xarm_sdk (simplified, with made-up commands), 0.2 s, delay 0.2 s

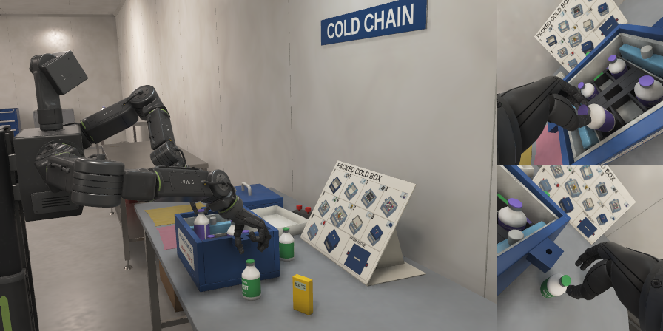R 509 -378 135, 0 0 -100, 100 1 0, 38, tips 13 14 104, 20 64 105, 5 64 105, -8 34 55, -18 33 50. L 455 -90 169, 0 0 -100, -100 0 0, 14, tips 12 -23 104, 20 -49 106, 5 -50 105, -8 -36 47, -18 -35 43. Base. Camera 129 -1454 563, 33 93 -18, 94 -34 -4
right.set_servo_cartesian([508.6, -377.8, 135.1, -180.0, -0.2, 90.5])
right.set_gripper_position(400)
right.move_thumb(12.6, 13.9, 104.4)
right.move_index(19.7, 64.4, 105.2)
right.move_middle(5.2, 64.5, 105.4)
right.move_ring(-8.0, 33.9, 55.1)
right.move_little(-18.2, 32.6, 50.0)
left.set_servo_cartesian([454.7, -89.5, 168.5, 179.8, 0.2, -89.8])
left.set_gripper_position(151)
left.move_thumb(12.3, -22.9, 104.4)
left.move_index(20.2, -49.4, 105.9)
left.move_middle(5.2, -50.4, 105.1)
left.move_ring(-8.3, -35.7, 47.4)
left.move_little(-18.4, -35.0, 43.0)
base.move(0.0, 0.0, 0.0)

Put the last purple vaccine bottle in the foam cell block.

right.set_servo_cartesian([508.6, -377.7, 135.0, -180.0, -0.1, 90.5])
right.set_gripper_position(406)
right.move_thumb(12.7, 14.3, 104.4)
right.move_index(19.7, 63.9, 105.2)
right.move_middle(5.4, 64.8, 105.4)
right.move_ring(-8.0, 33.9, 55.2)
right.move_little(-17.8, 32.8, 49.2)
left.set_servo_cartesian([454.5, -89.4, 142.2, 179.8, 0.1, -89.8])
left.set_gripper_position(0)
left.move_thumb(14.5, -41.4, 98.5)
left.move_index(18.0, -39.2, 102.1)
left.move_middle(4.9, -43.3, 102.0)
left.move_ring(-8.5, -35.0, 47.0)
left.move_little(-18.1, -35.1, 43.0)
